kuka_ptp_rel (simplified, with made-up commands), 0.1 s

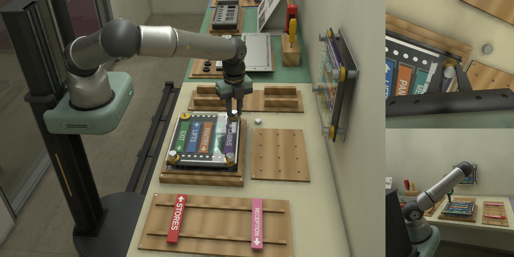R joints 51 62 71 105 -66 67 -72, 549 -35 75, 0 0 -100, 90 43 0, 24. Torso joints 538. Base. Camera 608 -1093 786, -15 79 -59, 99 14 -7

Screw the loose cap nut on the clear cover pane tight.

PTP_REL {A1 -0.39, A2 -1.67, A3 -1.59, A4 0.32, A5 1.62, A6 -2.04, A7 11.11}
GRIP(0.0)
